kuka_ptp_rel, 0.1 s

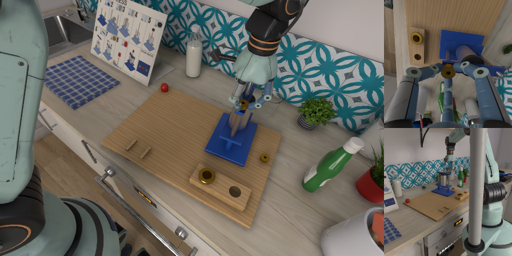R joints 22 18 87 2 69 -13, 470 -188 239, 0 0 -100, 98 -18 0, 24, tips 0 -19 146, 18 10 147, -17 11 146. Torso joints 300. Base. Camera 72 -299 590, 54 36 -77, 60 -80 5

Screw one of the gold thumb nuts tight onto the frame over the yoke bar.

PTP_REL {A1 0.06, A2 -0.08, A3 0.13, A4 0.13, A5 -0.22, A6 5.61}
GRIP(8.8)
